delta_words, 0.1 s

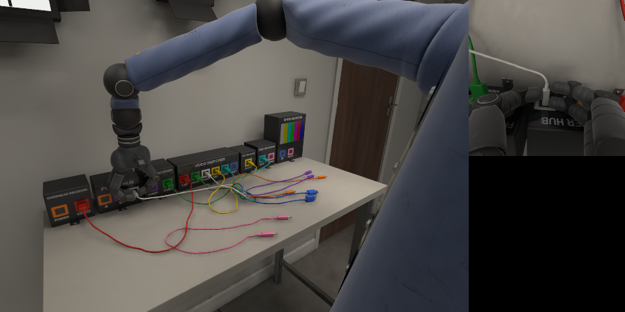R -313 382 714, -6 99 8, -79 0 -61, 10, tips 0 -18 158, 15 16 159, -15 13 159. Base. Camera 423, 0 33 95, 100 0 0

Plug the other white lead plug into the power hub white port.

R left 2 up 1 away 2 tipaway 0 open 9t500497501i500504501m500508502 B500500500
